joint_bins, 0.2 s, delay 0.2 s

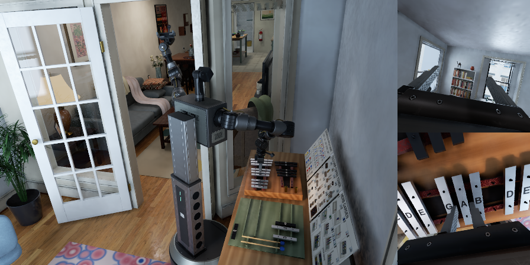R joints 75 38 -114 113 -62 -24 36, 407 -259 100, -1 0 -100, -81 -59 0, 28. L joints 125 50 -4 55 -60 80 139, 175 491 1081, -63 -71 33, -75 66 -3, 110. Torso joints 861. Base. Camera -1086 -1409 1241, 57 71 -40, 76 -64 -6

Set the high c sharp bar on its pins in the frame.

129 131 128 135 126 125 134 65 128 128 128 128 128 128 128 255 128 128 128 128
